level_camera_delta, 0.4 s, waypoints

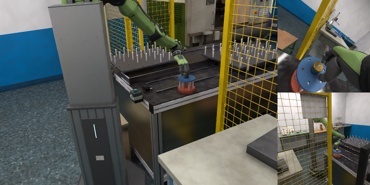R 269 624 1558, 4 99 -13, 29 -14 -95, 40, tips 15 19 124, 23 75 126, 6 74 126, -10 40 66. Base. Camera 747, -3 43 90, 100 7 0

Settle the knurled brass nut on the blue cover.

R511499506506454502501t500500500i500500500m500499500r500500500 B500500500
